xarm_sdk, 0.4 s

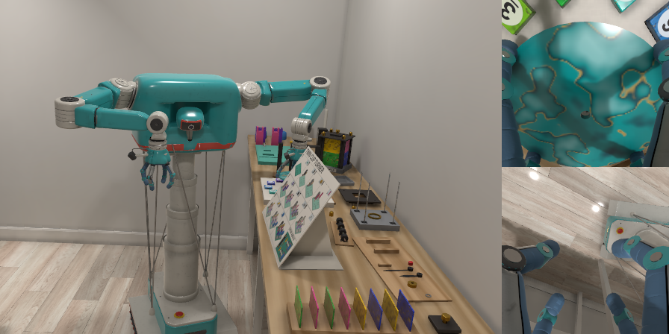R 410 -196 127, 0 0 -100, -78 62 0, 67, tips 0 -40 123, 41 0 123, 0 40 123, -40 0 123. L 302 402 76, 0 -1 -100, -27 -96 1, 126, tips 0 78 119, 78 0 120, 0 -78 119, -78 0 120. Base. Camera 1932 -505 665, -88 38 -29, 38 92 6
right.set_servo_cartesian([410.1, -195.9, 127.0, -180.0, 0.3, -128.6])
right.set_gripper_position(450)
right.move_thumb(0.0, -40.3, 123.2)
right.move_index(40.8, 0.0, 123.1)
right.move_middle(0.0, 39.8, 122.6)
right.move_ring(-40.1, 0.0, 122.9)
left.set_servo_cartesian([301.6, 402.3, 76.3, 179.5, -0.1, -15.9])
left.set_gripper_position(850)
left.move_thumb(0.0, 78.4, 118.8)
left.move_index(78.3, 0.0, 119.6)
left.move_middle(0.0, -77.7, 119.2)
left.move_ring(-78.0, 0.0, 119.8)
base.move(0.0, 0.0, 0.0)

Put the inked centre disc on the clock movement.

right.set_servo_cartesian([410.1, -195.9, 127.1, -180.0, 0.3, -128.6])
right.set_gripper_position(451)
right.move_index(40.2, 0.0, 123.4)
right.move_middle(0.0, 40.2, 122.6)
right.move_ring(-39.7, 0.0, 122.9)
left.set_servo_cartesian([301.5, 402.0, 66.1, 179.5, -0.1, -15.9])
left.move_thumb(0.0, 63.3, 123.9)
left.move_index(35.5, -1.0, 126.6)
left.move_middle(1.0, -45.7, 126.3)
left.move_ring(-37.0, -1.0, 126.9)
base.move(-0.2, 0.0, 0.0)
